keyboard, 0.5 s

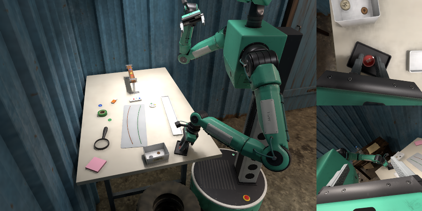R 189 297 1254, -5 28 -96, -93 34 15, 110. L 113 833 860, -38 92 1, 2 0 100, 31. Camera 851, -1 55 84, 100 2 0

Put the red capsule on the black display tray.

L> r2 z11
